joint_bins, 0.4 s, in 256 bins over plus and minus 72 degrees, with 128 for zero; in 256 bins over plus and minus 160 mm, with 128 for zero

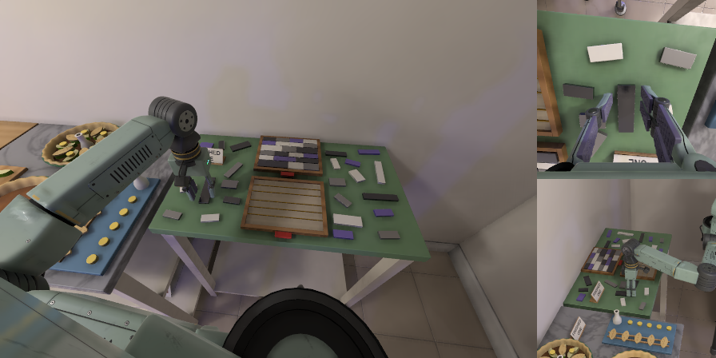R joints -108 96 82 113 82 95 154, 510 348 837, 0 0 -100, -34 94 0, 45. Torso joints 585. Base. Head 22 48. Camera 229 29 1312, 62 25 -74, 37 -93 0

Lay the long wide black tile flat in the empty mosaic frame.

129 126 131 128 131 126 128 95 128 128 128 128 128 128
